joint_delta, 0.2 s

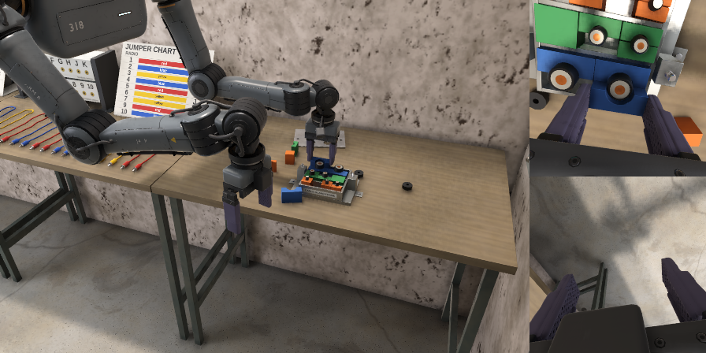R joints 29 -10 -13 78 -7 -109 23, 564 -81 219, 0 0 -100, 0 -100 0, 94. L joints 10 5 13 82 33 -94 58, 461 404 76, 0 0 -100, -97 -25 0, 58. Torso joints 707. Base. Camera 1020 -637 775, -50 67 -55, 81 59 -3

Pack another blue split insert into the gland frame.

L502496504491498509498490 B500500500
